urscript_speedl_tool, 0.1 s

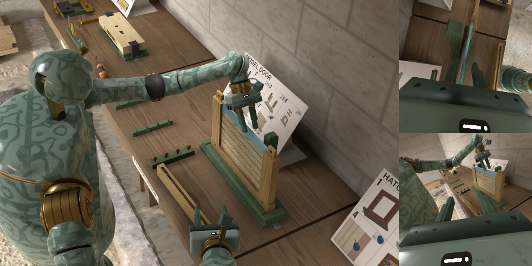R 29 928 786, -7 18 98, 100 1 7, 54. L 167 1034 1236, 24 85 -47, -88 -1 -47, 30. Base. Camera 1323, 0 65 76, 100 0 0

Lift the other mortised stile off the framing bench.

speedl(in_tool([-0.114, -0.010, 0.240, 0.20, -0.32, -0.15]), a=5) # right
rq_move(130) # right
speedl(in_tool([0.061, 0.171, -0.091, 0.00, 0.00, 0.00]), a=5) # left
rq_move(185) # left
set_base([0.000, 0.000, 0.00])
